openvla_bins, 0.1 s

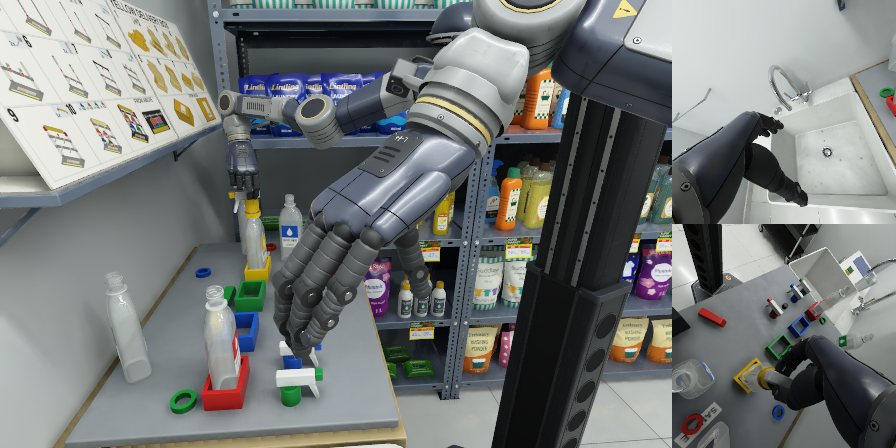R -238 -90 1015, -8 80 59, 31 58 -75, 19, tips 14 29 125, 24 64 126, 6 62 125, -10 40 66, -22 39 59. L 20 63 291, 1 93 36, 91 -16 38, 96, tips 15 12 123, 21 -106 124, 4 -106 125, -13 -107 122, -28 -104 102. Base. Camera 563, -1 -93 -36

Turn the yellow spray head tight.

127 129 129 129 165 142 4 129 135 124 127 124 126 128 125 125 128 128 128 128 128 128 128 128 128 128 128 128 255 128 128 128 128 128 128 128 128 128 128 128 128 128 128 128 128 128 128
